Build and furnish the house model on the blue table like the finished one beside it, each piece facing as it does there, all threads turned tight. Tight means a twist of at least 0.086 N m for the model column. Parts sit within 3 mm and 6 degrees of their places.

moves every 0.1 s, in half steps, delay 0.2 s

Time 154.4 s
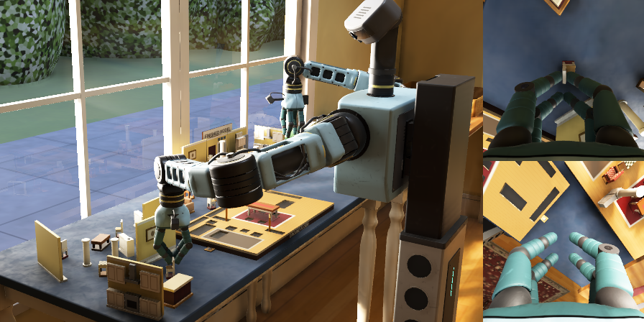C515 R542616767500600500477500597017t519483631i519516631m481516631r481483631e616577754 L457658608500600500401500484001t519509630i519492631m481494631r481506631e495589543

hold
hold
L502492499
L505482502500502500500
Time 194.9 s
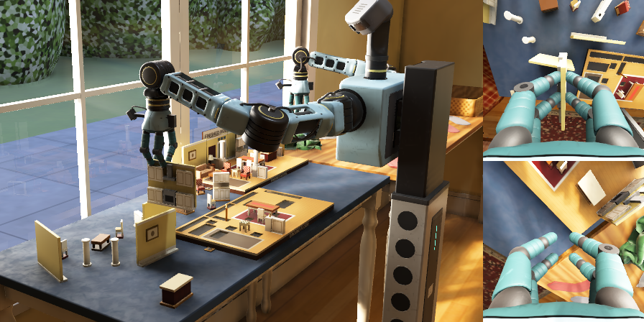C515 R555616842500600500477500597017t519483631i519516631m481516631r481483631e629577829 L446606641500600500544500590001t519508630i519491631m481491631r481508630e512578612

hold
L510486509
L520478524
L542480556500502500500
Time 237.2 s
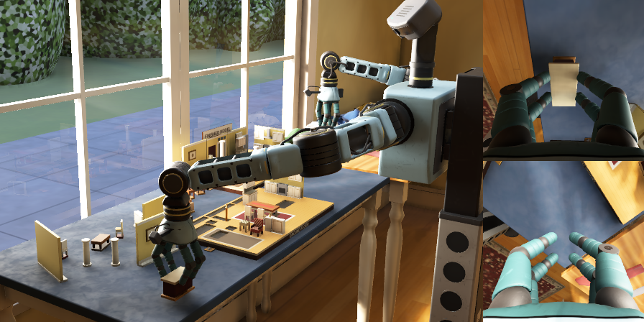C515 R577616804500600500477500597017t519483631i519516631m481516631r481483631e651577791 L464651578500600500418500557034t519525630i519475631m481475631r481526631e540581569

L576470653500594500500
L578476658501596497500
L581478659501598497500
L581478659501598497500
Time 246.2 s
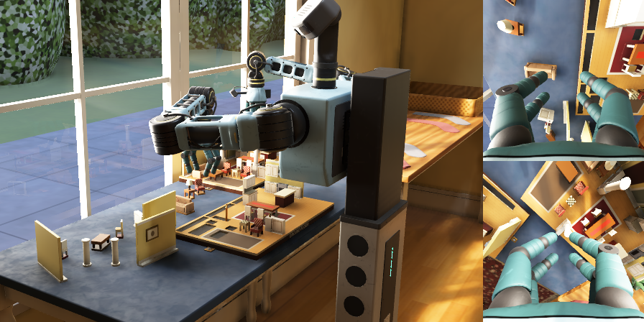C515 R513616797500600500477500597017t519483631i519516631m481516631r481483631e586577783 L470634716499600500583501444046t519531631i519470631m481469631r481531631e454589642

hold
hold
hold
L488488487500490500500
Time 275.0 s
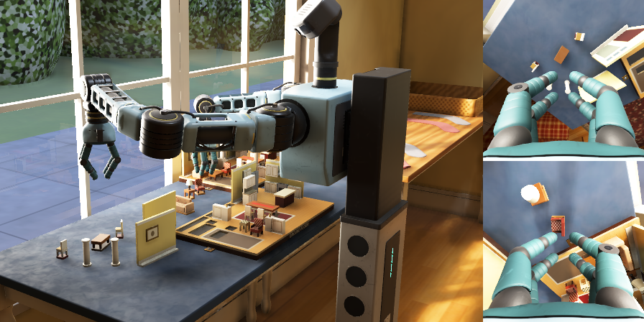C515 R469649768500600500455500589017t519483631i519516631m481516631r481483631e546589772 L407616645500600500596500529016t519516631i519484631m481484631r481516631e455576587

R502540499
R504526500
hold
hold
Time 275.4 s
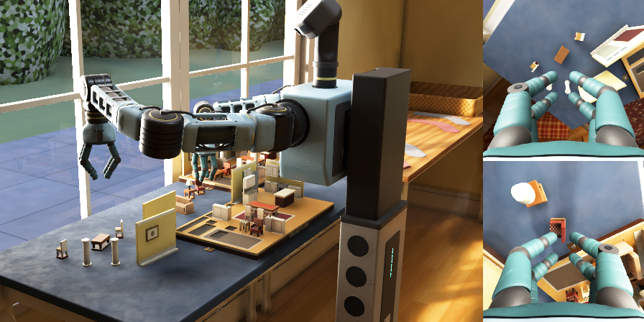C515 R469656767500600500455500589017t519483631i519516631m481516631r481483631e545592772 L407616645500600500596500529016t519516631i519484631m481484631r481516631e455576587

Rt500506500i500495500m500495500r500505500
hold
Rt500506500i500494500m500495500r500505500
Rt500506500i500494500m500495500r500505500
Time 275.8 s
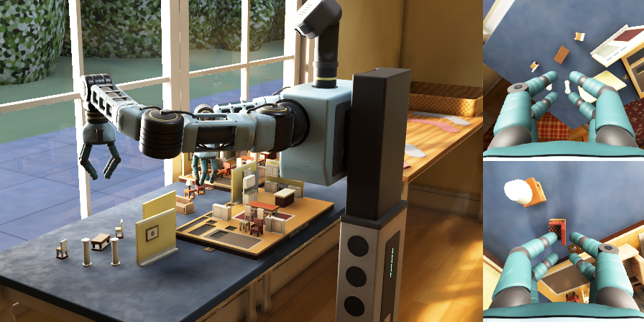C515 R469657767500600500455500589013t519486631i519515631m481515631r481485631e545592772 L407616645500600500596500529016t519516631i519484631m481484631r481516631e455576587

Rt500506500i500494500m500495500r500505500
Rt500504500i500497500m500495500r500505500
Rt500500499i500499499m500495500r500505500
Rt500504498i500493497m500497498r500503498
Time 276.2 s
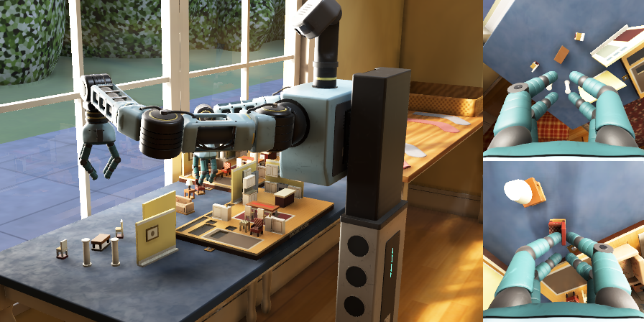C515 R469657767500600500455500589003t519491632i519510632m481509631r481491631e545592772 L407616645500600500596500529016t519516631i519484631m481484631r481516631e455576587

Rt500509496i500487494m500492495r500508495
Rt500513494i500482491m500486492r500514492
R502498499t500513494i500481491
hold
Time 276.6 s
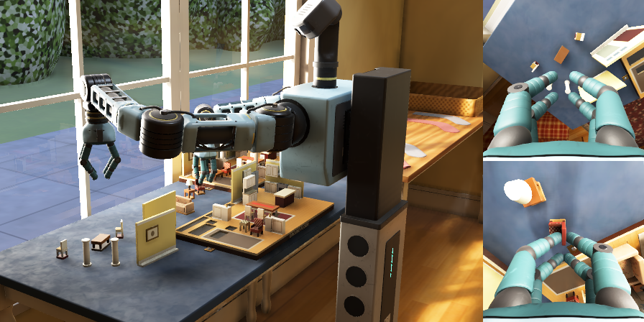C515 R469657768500600500455500589001t519492631i519510632m481506630r481494630e545592772 L407616645500600500596500529016t519516631i519484631m481484631r481516631e455576587

hold
R502480499
R502456499
R504420494
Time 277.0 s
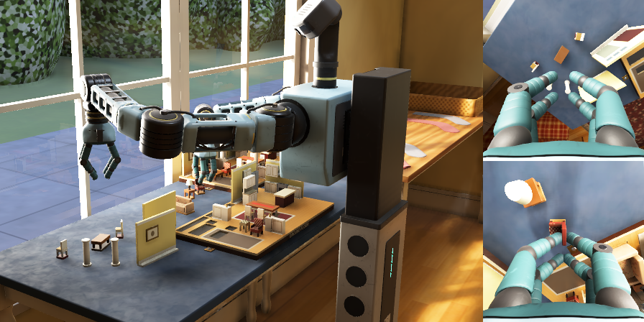C515 R469657767500600500455500589000t519493631i519509631m481506630r481494630e545592772 L407616645500600500596500529016t519516631i519484631m481484631r481516631e455576587

R509392484500504500500
R515382457500512500500
R523392428500522500500
R534422392499534498500
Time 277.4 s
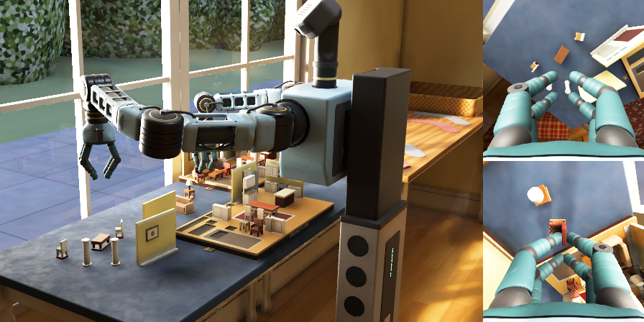C515 R470642765500600500457499590000t519493631i519509631m481506630r481494630e546586773 L407616645500600500596500529016t519516631i519484631m481484631r481516631e455576587

R543452364499542498500e496478500
R548480345499548498500e487488494 Le499500503
R551496337499550498500e474498484
R552506335497552499500
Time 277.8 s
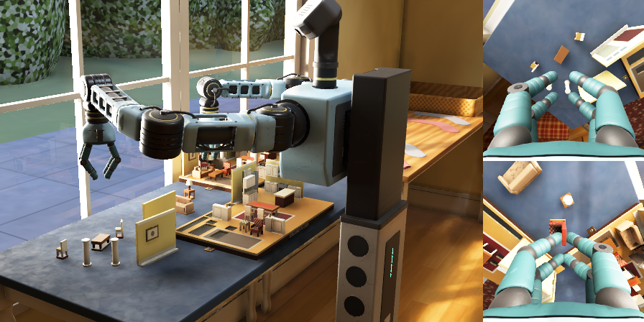C515 R475631745499600501477499597000t519493631i519509631m481506630r481494630e547581774 L407616645500600500596500529016t519516631i519484631m481484631r481516631e455577587

R552510335497552499500
R552510335497552499500
R554510332497552499500
R554508332497552499500
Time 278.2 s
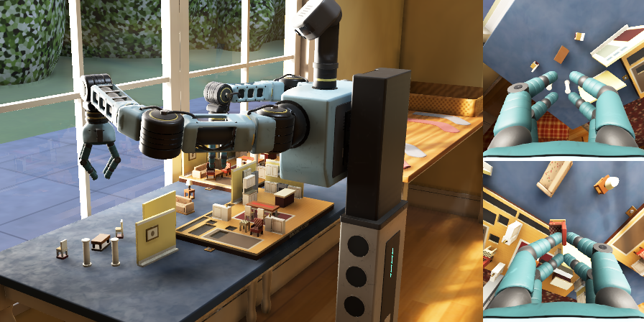C515 R483632719500600502506498600000t519493631i519509631m481506630r481494630e540582769 L407616645500600500596500529016t519516631i519484631m481484631r481516631e455576587

R554510332497550499500
R553516337499550498500
R552526344500548500500
R545544366498542501500
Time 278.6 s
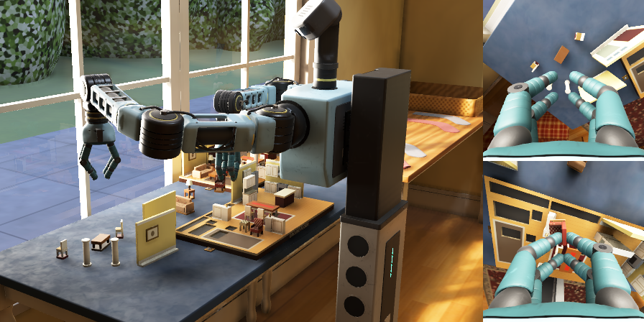C515 R491634691501600502535498594000t519493631i519509631m481506630r481494630e528583757 L407616645500600500596500529016t519516631i519484631m481484631r481516631e455576587

R537560393498534501500
R525570432
R514570464498512501500
R506554487498504501500
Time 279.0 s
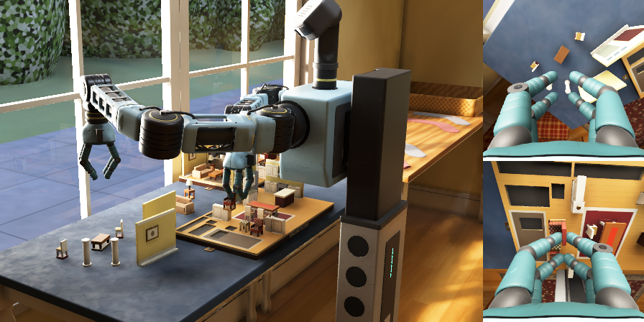C515 R497643672501600502553498585000t519493631i519509631m481506630r481494630e520588744 L407616645500600500596500529016t519516631i519484631m481484631r481516631e454576587

R503538497 L503498501
R503520501
R503512501
hold
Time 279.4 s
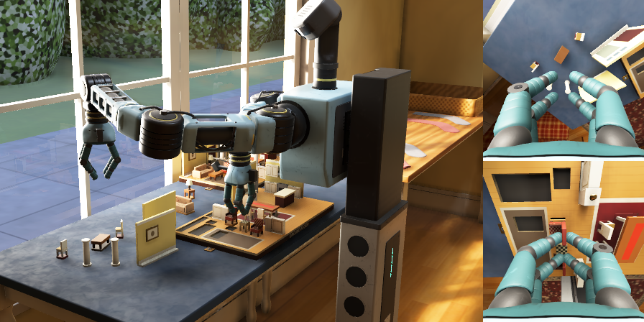C515 R498650670501600501555498584000t519493631i519509631m481506630r481494630e520591743 L407616645500600500596500529016t519516631i519484631m481484631r481516631e454576587

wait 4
R503500501
R503502501
R502506499
R502508499
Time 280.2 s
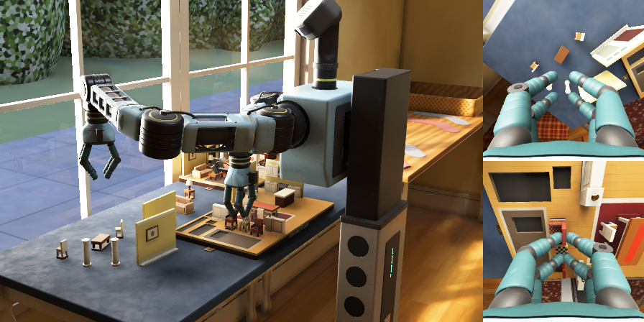C515 R498651671501600501555499584000t519493631i519509631m481506630r481494630e520591743 L407616645500600500596500529016t519516631i519484631m481484631r481516631e454576587

R502508499
R503506501
R503504501
hold
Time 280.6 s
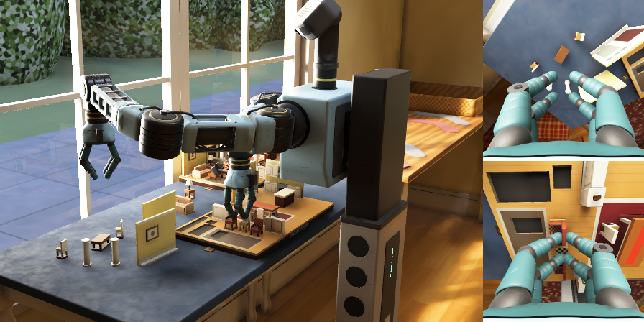C515 R498653670501600501555498584000t519493631i519509631m481506630r481494630e520592743 L407616645500600500596500529016t519516631i519484631m481484631r481516631e454576587

hold
hold
R504504500
R504506500t500508496i500485493m500490495r500510495
Rt500503499i500495498m500497499r500503499
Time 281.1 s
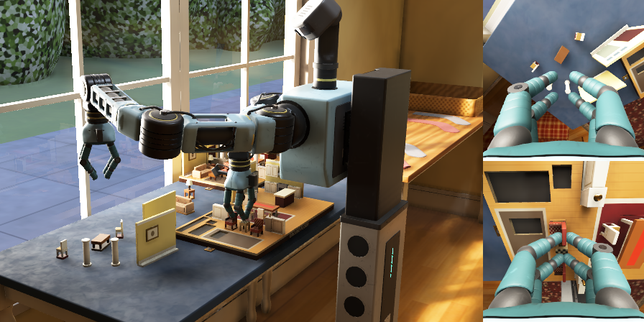C515 R498653670501600501555499584000t519493631i519509631m481506630r481494630e520592743 L407616645500600500596500529016t519516631i519484631m481484631r481516631e454576587

Rt500499500i500501500m500501500r500499500
Rt500497500i500503500m500503500r500497500
Rt500495500i500505500m500505500r500495500
Rt500494499i500505499m500505500r500495500
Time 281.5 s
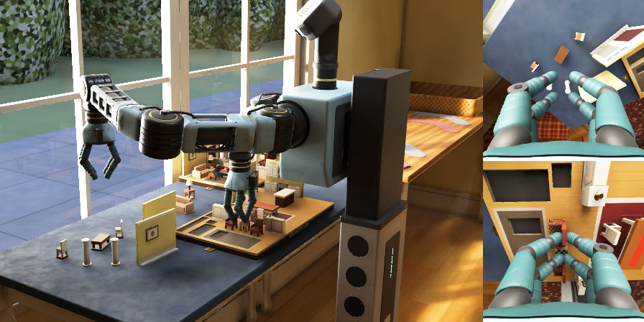C515 R498654670501600501555499584004t519491631i519511632m481507630r481493630e520593743 L407616645500600500596500529016t519516631i519484631m481484631r481516631e454576587

Rt500495500i500503500m500505501r500495501
R502500499t500498500m500504501
R502496499i500499500r500497501
R503482501
